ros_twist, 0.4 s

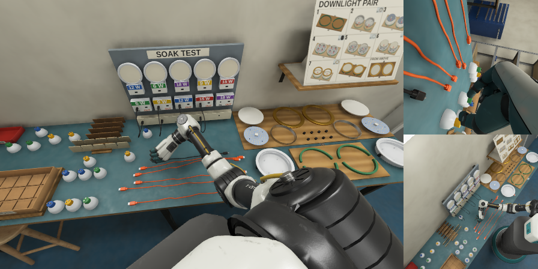R 521 -117 71, 63 55 -55, -65 76 0, 13, tips 14 27 125, 15 67 125, 7 44 74, -10 40 66, -21 39 59. Base. Head -36 50. Camera 54 -52 717, 52 -38 -77, -59 -81 0

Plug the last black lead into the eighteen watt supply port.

twist: {linear: {x: -0.001, y: 0.002, z: 0.001}, angular: {x: 0.00, y: 0.00, z: 0.00}}
gripper: {position: 0.013}
thumb: {thumb_x: 0.000, thumb_y: 0.000, thumb_z: 0.000}
index: {index_x: 0.000, index_y: 0.000, index_z: 0.000}
middle: {middle_x: 0.000, middle_y: 0.000, middle_z: 0.000}
ring: {ring_x: 0.000, ring_y: 0.000, ring_z: 0.000}
little: {little_x: 0.000, little_y: 0.000, little_z: 0.000}
cmd_vel: {linear: {x: -0.035, y: -0.126}, angular: {z: 0.005}}
head: {pan: 0.00, tilt: 0.00}
